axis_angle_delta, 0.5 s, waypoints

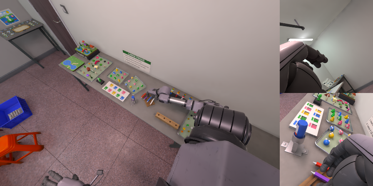R 350 -470 146, 3 16 -99, 98 -22 0, 20, tips 15 29 125, 22 64 125, 5 64 125, -11 40 66, -27 38 59. L 443 258 384, 75 26 -61, -59 -17 -79, 96, tips 15 12 123, 26 -105 124, 5 -106 125, -16 -106 122, -40 -102 103. Base. Camera 197 -55 983, 28 -42 -87, -83 -55 0

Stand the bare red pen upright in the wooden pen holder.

right position: 9.6 -6.5 -8.8; rotation: -0.58 0.07 0.81 6.5; gripper: 1.9; thumb: 0.0 0.0 0.0; index: 0.0 0.0 0.0; middle: 0.0 0.0 0.0; ring: 0.0 0.0 0.0; little: 0.0 0.0 0.0
left position: 0.0 0.0 0.0
base: 0.0 0.0 0.0
